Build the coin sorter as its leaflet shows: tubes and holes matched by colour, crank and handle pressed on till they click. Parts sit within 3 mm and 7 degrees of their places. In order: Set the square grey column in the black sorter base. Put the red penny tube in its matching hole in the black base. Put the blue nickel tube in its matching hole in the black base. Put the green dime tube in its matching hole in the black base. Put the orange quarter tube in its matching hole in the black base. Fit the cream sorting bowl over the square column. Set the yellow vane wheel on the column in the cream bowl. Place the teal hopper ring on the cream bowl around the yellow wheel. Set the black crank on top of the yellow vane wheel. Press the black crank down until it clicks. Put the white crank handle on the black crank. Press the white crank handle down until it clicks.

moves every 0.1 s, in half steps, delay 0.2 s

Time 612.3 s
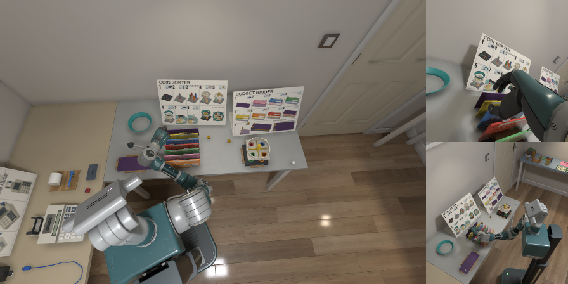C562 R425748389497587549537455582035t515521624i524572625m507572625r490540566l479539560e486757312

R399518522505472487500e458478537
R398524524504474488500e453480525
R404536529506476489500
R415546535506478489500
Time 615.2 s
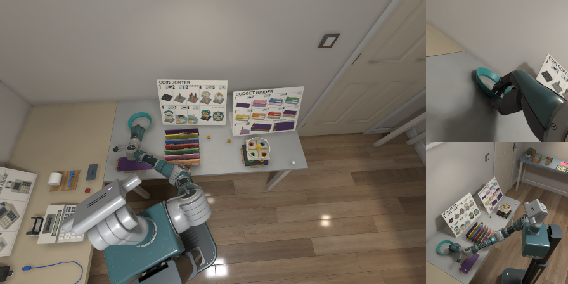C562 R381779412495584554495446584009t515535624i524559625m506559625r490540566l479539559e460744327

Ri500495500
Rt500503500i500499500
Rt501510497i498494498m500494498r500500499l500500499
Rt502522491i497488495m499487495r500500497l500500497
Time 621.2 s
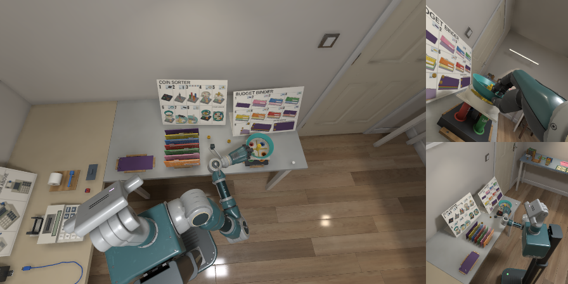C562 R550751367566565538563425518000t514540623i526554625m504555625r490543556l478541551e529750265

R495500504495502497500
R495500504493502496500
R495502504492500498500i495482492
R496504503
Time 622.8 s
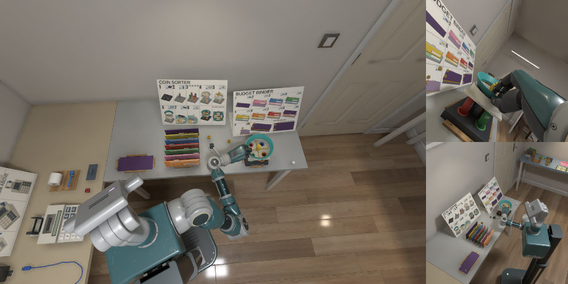C562 R550754369568566532562425524000t515539624i522554625m502552623r490543556l478541551e529750268

hold
Ri496483492m499487493
hold
hold
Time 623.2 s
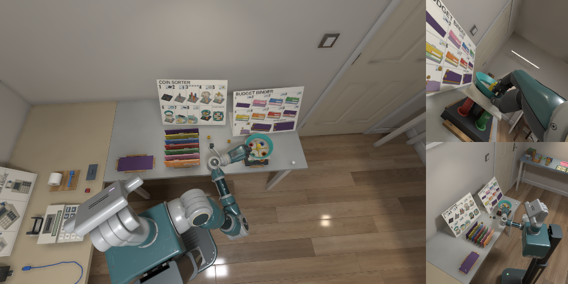C562 R550754369568566532562425524000t516539624i524554625m504553624r490543556l478541551e529750268

R499492497
R499482497
R498482499
hold
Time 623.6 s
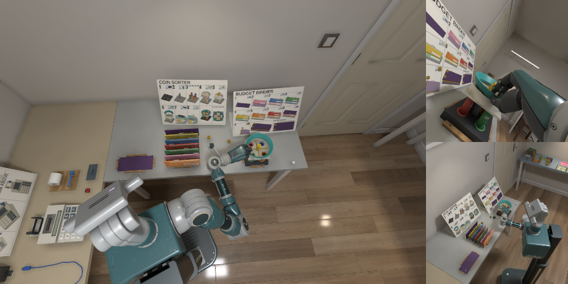C562 R550753369568566533562425524000t516539624i525554625m503553624r490543556l478541551e529750268

hold
hold
R498496499497500505500t502530485
R498492499493500510500
R500490500491500513500
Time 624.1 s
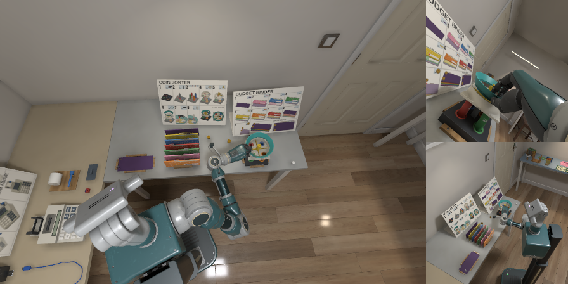C562 R550751369568566532562425524000t516539624i525554625m503553624r490543556l478541551e529750269

R500492500492500512500
R498494499496498507500
hold
R499498497500500500500
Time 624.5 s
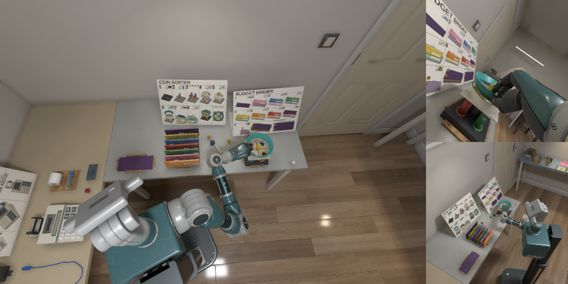C562 R550750369562573529568432528000t515539624i525553625m503553624r490543556l478541551e529750271

hold
hold
R499502497500500500500t502530485i495482491
R501504498
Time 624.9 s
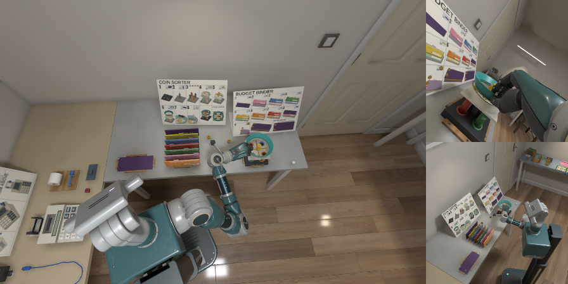C562 R550750369561574528569433529000t515539624i525553625m503553624r490543556l478541551e529750270

R501506498
R499506497
R497512496
R498514499t501529486
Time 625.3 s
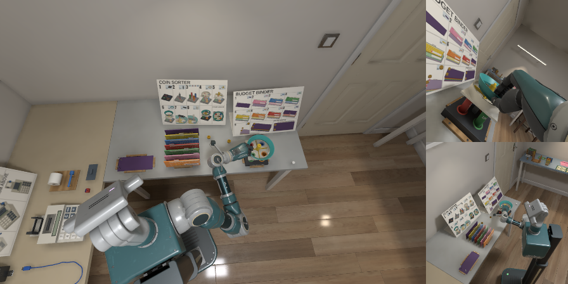C562 R550751369560574528569433529000t514539624i517554625m503552624r490543556l478541551e529750270

R498510499
Re506498501
hold
hold
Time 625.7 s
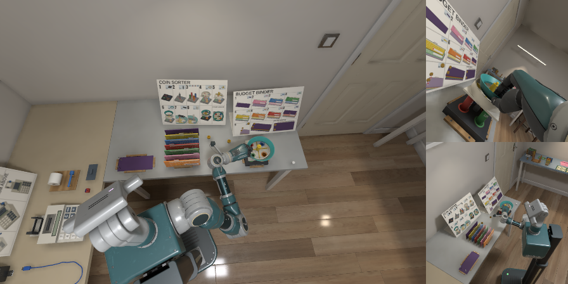C562 R550753369561574528568433529000t514539624i517554625m503552623r490543556l478541551e528751269

hold
R500492500t500529485i502481491
R498482499
R498484499
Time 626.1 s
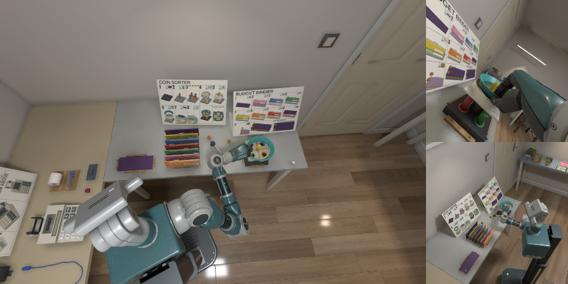C562 R550753369561574528568433529000t514539624i517554625m503552623r490543556l478541551e529750270

Rt499529485i497484492
Rt499530485i497486493
hold
R498498499502500501500i498484493m502486492
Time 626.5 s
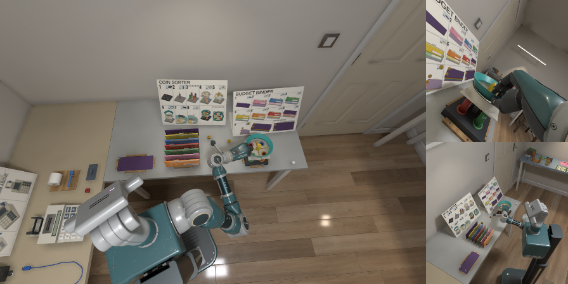C562 R550751369560574528569433529000t513538624i522552625m503553624r490543556l478541551e529750270

R499494497505500503500i496486493m502485491
R500492496509500505500
R500494496508500502500t503529486i501483492
R499498497
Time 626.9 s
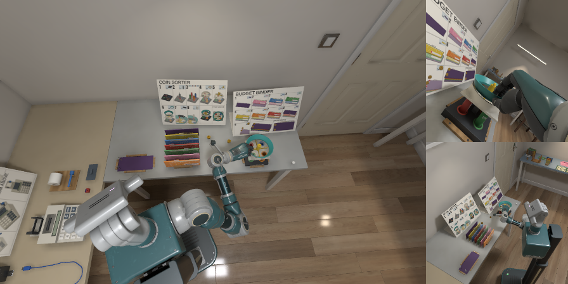C562 R550750369560575529569434528000t511539623i519553625m502554625r490543556l478541551e529751270

hold
hold
R498502499504500497500
R496504498507500495500
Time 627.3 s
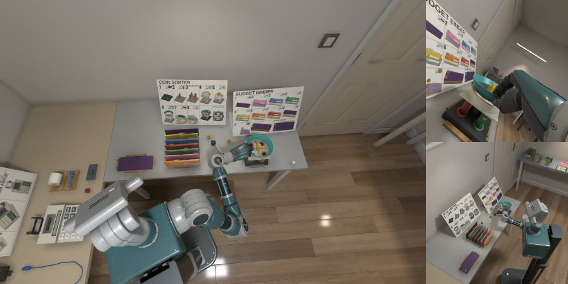C562 R550750368559574532570433525000t511539623i519553625m503554625r490543556l478541551e529751269

R496504498510500494500
R496504498509500496500
R496506498
R498508499
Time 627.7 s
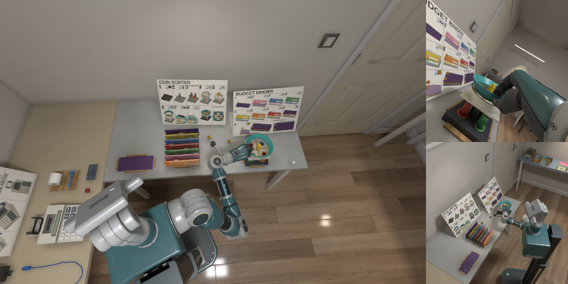C562 R550750368561571535568430522000t511539623i519553625m503554625r490543556l478541551e528751267

R498510499501500498500
R498512499e505496496
R498508499
hold
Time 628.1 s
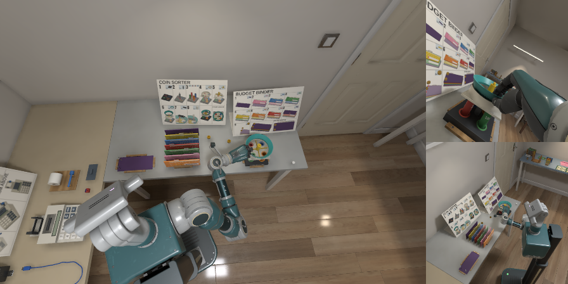C562 R550752369562570537568429521000t511539623i519553625m503554625r490543556l478541551e527751266

R498500499
hold
hold
hold
Rt501515494i501491496m501491495
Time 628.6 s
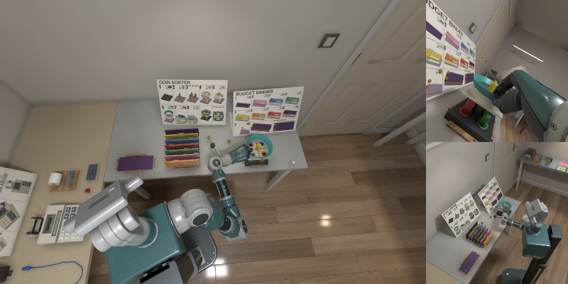C562 R550753369562570537568429521000t511539623i519553625m503554625r490543556l478541551e528751266

Rt500499500i500499500m500499500
R499498497i499501500m500501500
Rt500499500i499502500m500502500
Rt500499500i499502500m500502500
Rt500498500i500503500m500502500
Rt501491500i501509500m500509500r500498504l500500502
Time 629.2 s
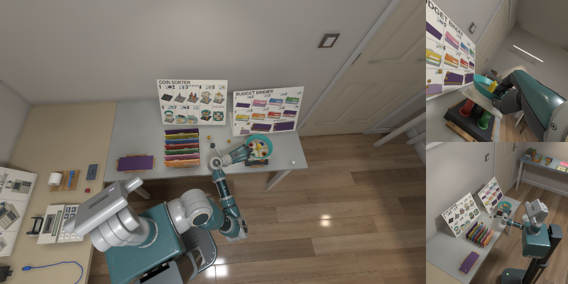C562 R550753368562569537567429521004t511536624i519555625m503556625r490543556l478541551e528751266

Rt502487500i502515500m501514500l500499503
Rt503488500i503514500m502513500r500498507l501498506
Ri503508500
Ri503503500m502503500r500500504l500500503
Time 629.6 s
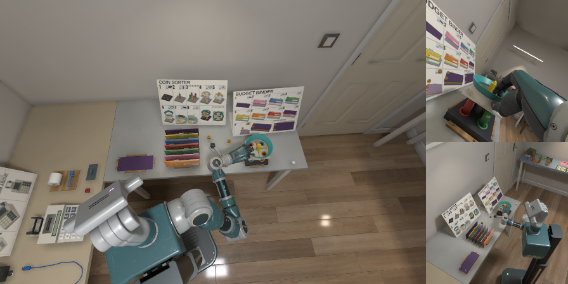C562 R550753368562569537567429521020t512529624i520564625m504565625r490541559l478541553e528751266

Rr500500502l500500502
R498498499r500500502l500500502
hold
R498496499r500500501
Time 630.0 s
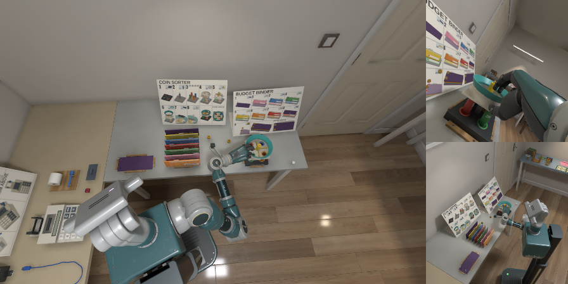C562 R550753368562569537567429521035t514522624i524572625m506572625r490541565l478539558e528751266

hold
R491490495
R479480489
R460466495499496502500
R443452514499490506500
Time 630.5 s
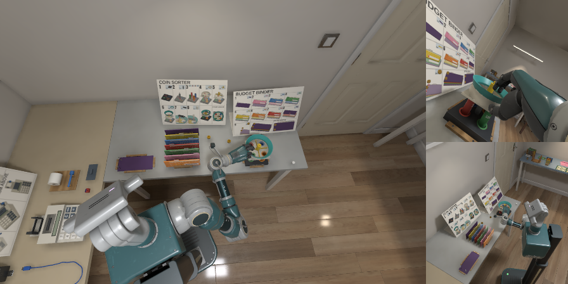C562 R549752368562569537567429521035t514521624i524572625m506572625r490541566l478539559e528751266

R440450537499482511500e502506548
R451462556498474512500e511500553
R465472563496470516500e516494547
R473474560495468518500e521488542
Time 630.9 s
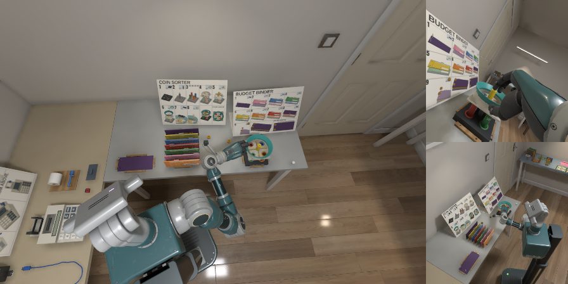C562 R539744371556572541569432526035t514521624i524572625m506572625r490541566l478539559e526752272

R478472556495468518500e525484538
R483470550495468518500e529482535
R486466545493468517500e532478534
R484460539493466514500
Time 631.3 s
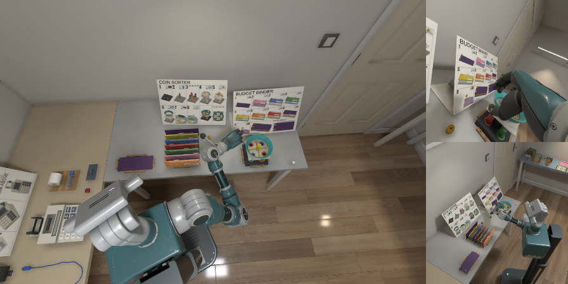C562 R532738385536580548568442544035t514521624i524572625m506572625r490541566l478539559e530750282

R482456531493468514500
R478454520490468515500
R475452509488468514500
R471450503488468514500
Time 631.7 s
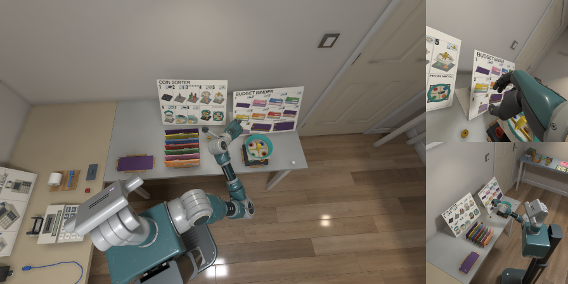C562 R528731394515585550561452563035t514521624i524572625m506572625r490541566l478540559e537745289

R470452498488468514500e528466528
R469454495487466511500
R468454492487466511500
R466454491486468511500
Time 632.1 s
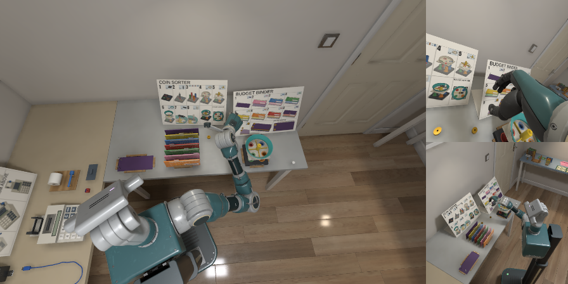C562 R521721395495590543548464580035t514521624i524572625m506572625r490541566l478540559e543738297

R465454489486468511500
R464454486485468508500
R461452484485466508500
R457450482483466507500
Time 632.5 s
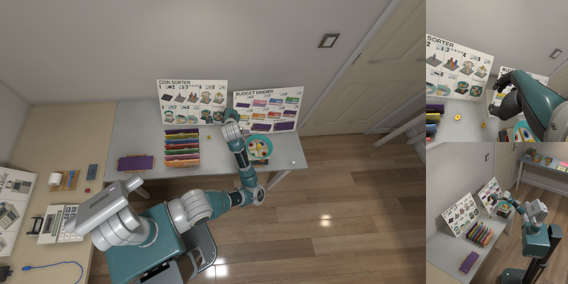C562 R514712393480593530529476593035t514521624i524572625m506572625r490541566l478540559e547731304

R454446481484468505500
R450444479485470503500
R451448477485472503500
R457454478487478503500
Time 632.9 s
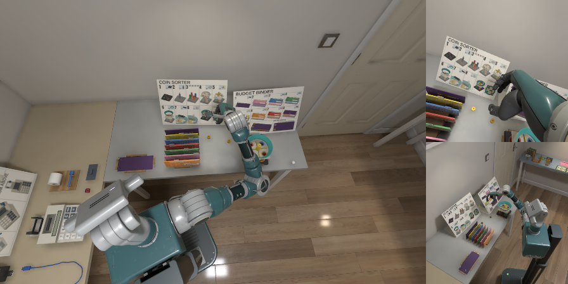C562 R505701389471595512506489599035t514521624i524572625m506572625r490541566l478540559e551720314

R473468484493488501500
R487486491
hold
R499498497
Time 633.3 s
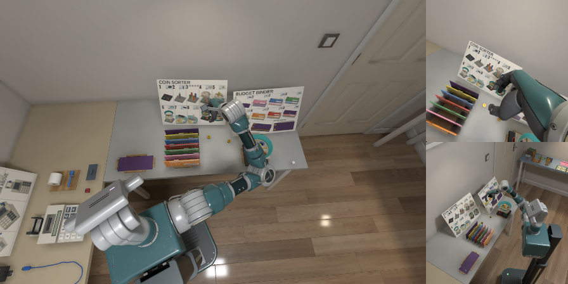C562 R497692384469595499490498599035t514521624i524572625m506572625r490541566l478540559e554707320

hold
B499499500
B498497501
B496494503
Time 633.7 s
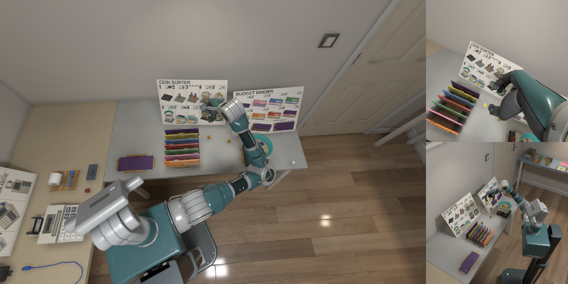C562 R496692384469595499490498599035t514521624i524572625m506572625r490541566l478540559e554707320

B493491505
B490488507
B488485509
B486482510
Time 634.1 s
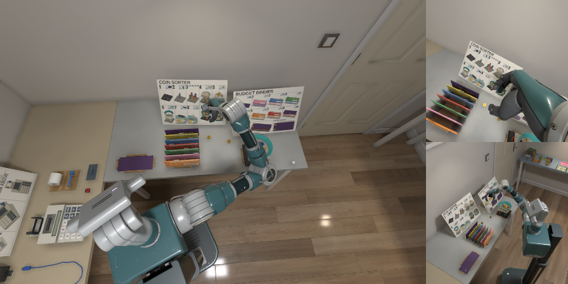C562 R498692384469595499489498599035t514521624i524572625m506572625r490541566l478540559e556707321

B484479511
B482476512
B480473514
B478470516
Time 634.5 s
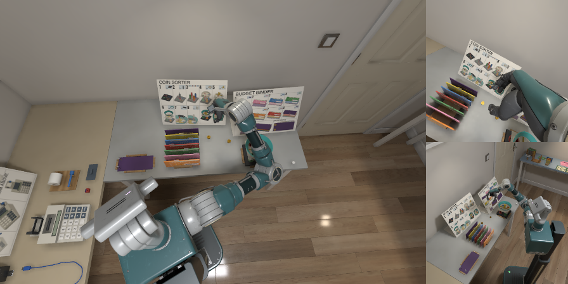C562 R503692383469595498486498599035t514521624i524572625m506572625r490541566l478540559e563707322

B475468518
B474466519
B472464519
B471461520
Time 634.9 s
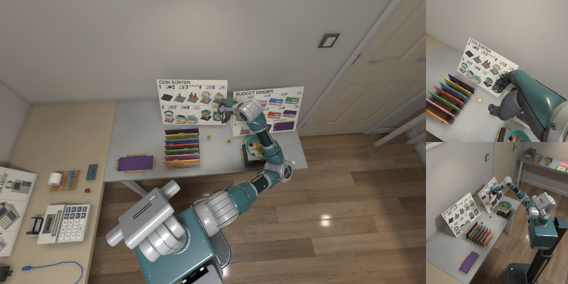C562 R512692383469595496482498598035t514521624i524572625m506572625r490541566l478540559e575707324

B469459522
B468457523
B466455524
B465453525
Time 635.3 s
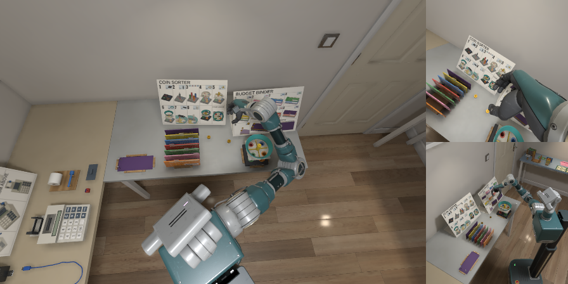C562 R524692382470595494476498597035t514521624i524572625m506572625r490541566l478540559e590707328

B464452526
B464451526
B463450527
B462449527
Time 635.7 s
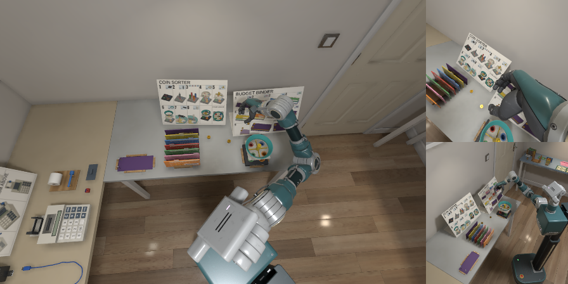C562 R539692383470595492469498595035t514521624i524572625m506572625r490541566l478540559e609707333

B461448528
B461447528
B460447528
B460447528
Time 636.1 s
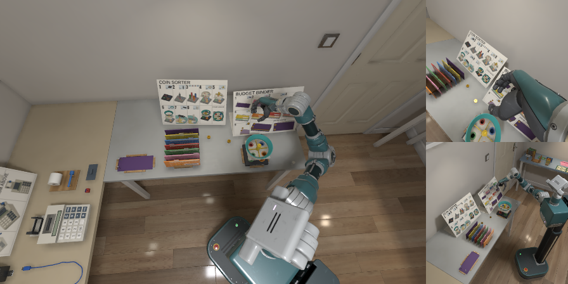C562 R554692385471595490461498592035t514521624i524572625m506572625r490541566l478540559e628707341

B460447529
B461447529
B461447528
B461447527
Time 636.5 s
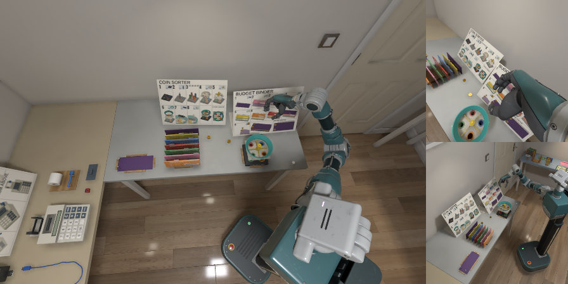C562 R571692388472595487453498588035t514521624i524572625m506572625r490541566l478540559e648707351

B462448527
B462449527
B463451527
B464452526
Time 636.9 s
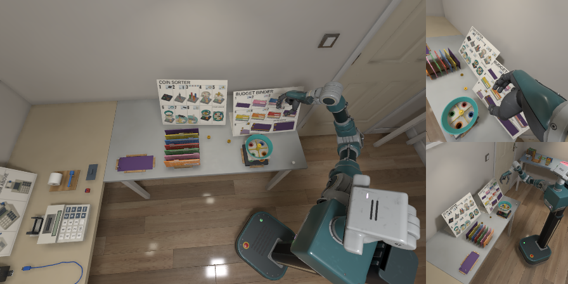C562 R586692393473595485446498584035t514521624i524572625m506572625r490541566l478540559e666707362

B465453525
B466455524
B467457524
B469458522
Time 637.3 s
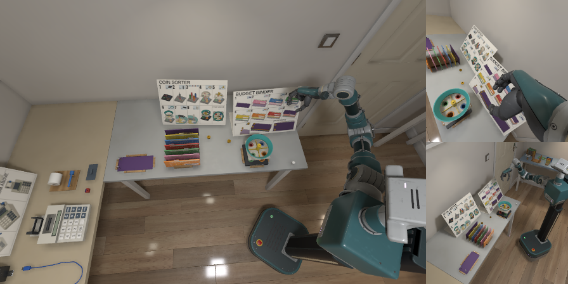C562 R600692399474595483440498580035t514521624i524572625m506572625r490541566l478540559e682707374

B470460521
B472463520
B474465519
B476467518
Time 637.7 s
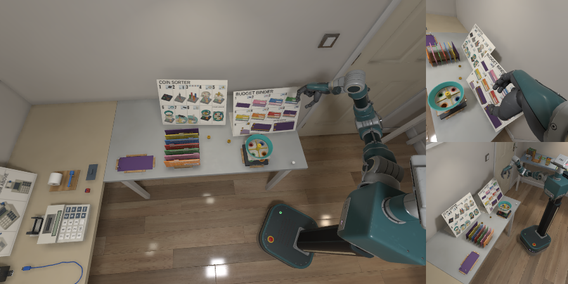C562 R612692405475595481434498575035t514521624i524572625m506572625r490541566l478540559e696707386

B477470516
B479473515
B481476513
B483478512
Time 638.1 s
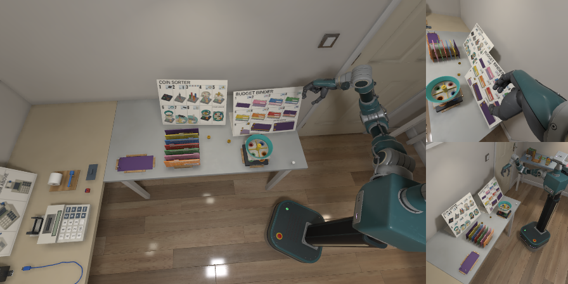C562 R621692410476595480430498572035t514521624i524572625m506572625r490541566l478540559e705707395

B485481510
B488484509
B490487507
B492490505
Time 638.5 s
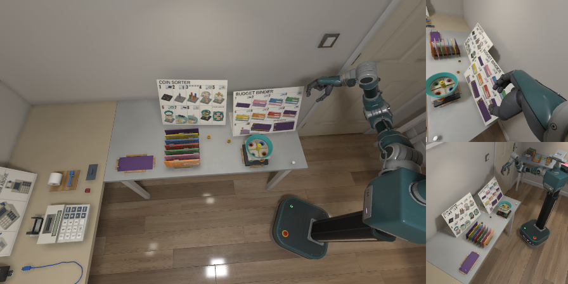C562 R627692413477595479428498569035t514521624i524572625m506572625r490541566l478540559e712707402

B495493503
B497497502
B499498501
B499495502
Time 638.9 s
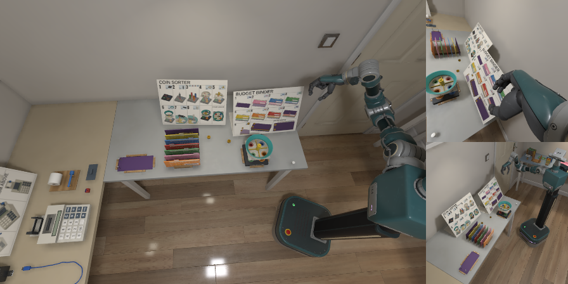C562 R630692415477595479427498568035t514521624i524572625m506572625r490541566l478540559e715707405

B498489504
B496482506
B495475508
B494470510
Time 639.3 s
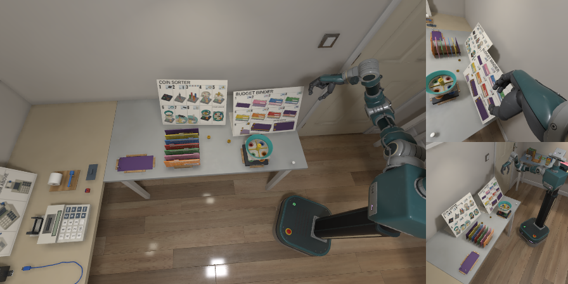C562 R630692416478595479426498567035t514521624i524572625m506572625r490541566l478540559e716707407

B493465512
B493461513
B492458514
B492456515
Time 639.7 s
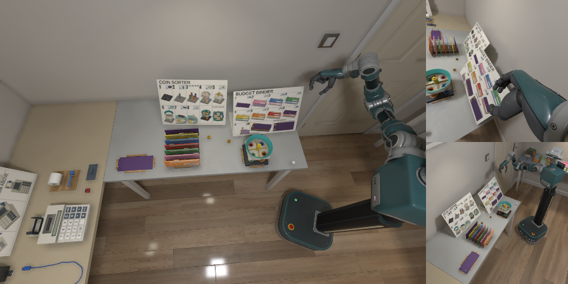C562 R633692426478595478424498565035t514521624i524572625m506572625r490541566l478540559e719707418

B491453516
B491452516
B491452516
B492453516
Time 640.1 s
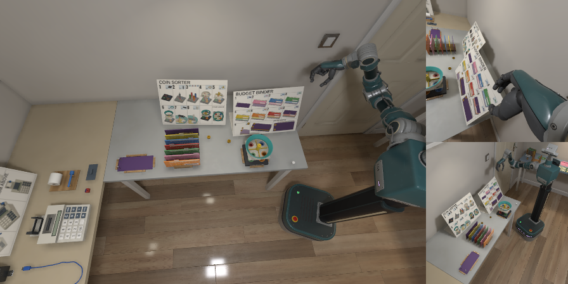C562 R637692439479595477421498562035t514521624i524572625m506572625r490541566l478540559e723707436

B492454516
B492457515
B492460513
B493464512
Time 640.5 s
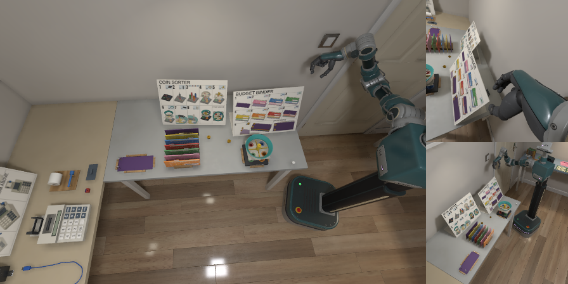C562 R641692454480595476419498558035t514521624i524572625m506572625r490541566l478540559e727707455

B494468510
B495474509
B496480507
B497486505
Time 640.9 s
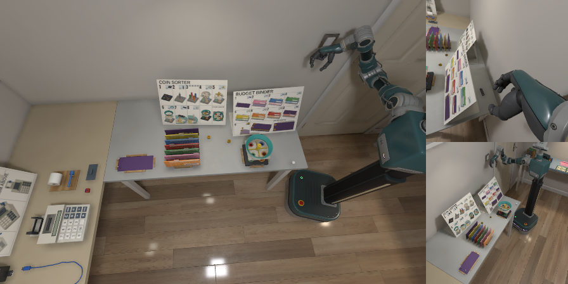C562 R644692466481595475416498555035t514521624i524572625m506572625r490541566l478540559e729707470

B499491503
hold
hold
hold
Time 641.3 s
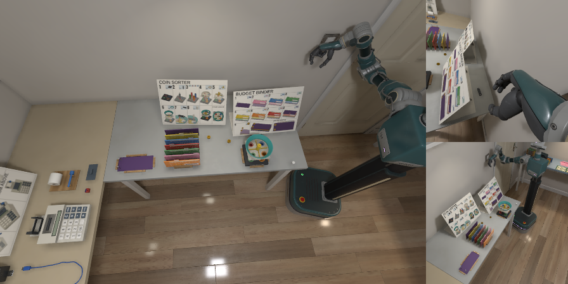C562 R644692471482595475416498554035t514521624i524572625m506572625r490541566l478540559e730707477

hold
hold
hold
hold
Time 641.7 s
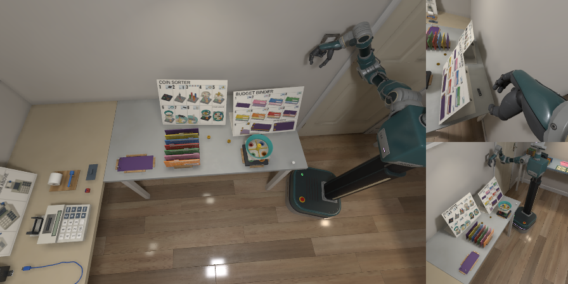C562 R644692471482595475416498554035t514521624i524572625m506572625r490541566l478540559e730707477

hold
R506518497501496498500t501494500i500506500m500505500
R513540496504492497500t501489500i500511500m500511500
R518564496505486498500t500484500i500516500m500516500
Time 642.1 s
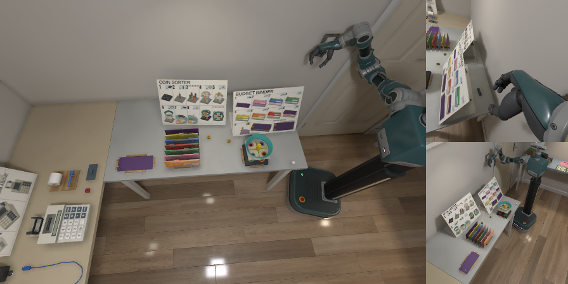C562 R644692471482595475415498553036t514521624i524572625m506572625r490541566l478540559e730707477

R522580496506478497500t500485500i500515500m500515500
R522590496510472494500
R520592497513470493500
R518590496513468493500
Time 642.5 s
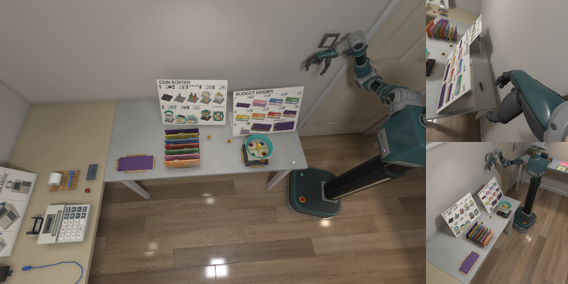C562 R648707471487596477409498542071t515504624i524590625m506590625r490541566l478540559e732719471

R515588497513468496500
R514586498513468496500
R511584501513468496500
R506586501513466497500
